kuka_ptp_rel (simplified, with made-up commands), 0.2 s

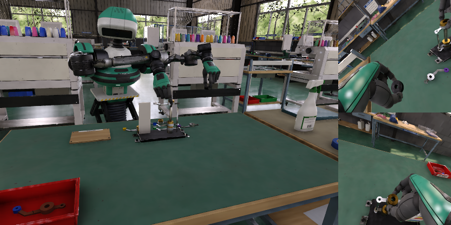R joints 101 15 -84 88 51 -88 109, 604 46 170, 16 28 -95, 86 -52 -1, 14, tips 15 25 124, 15 65 125, 7 44 63, -10 42 56, -22 41 51. L joints 99 75 -74 106 83 -69 18, 549 319 203, -1 0 -100, -97 23 1, 15, tips 16 -26 124, 16 -67 125, 7 -45 63, -10 -43 56, -22 -42 51. Torso joints 197. Base. Camera 1396 -486 428, -79 52 -31, 54 84 3

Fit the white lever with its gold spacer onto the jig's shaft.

R: PTP_REL {A1 -0.47, A2 0.05, A3 -0.26, A4 0.18, A5 -0.45, A6 0.24, A7 0.30}
R: GRIP(0.3)
L: PTP_REL {A1 -0.02, A2 0.02, A3 -0.01, A4 -0.04, A5 0.03, A6 0.04, A7 -0.06}
L: GRIP(0.0)
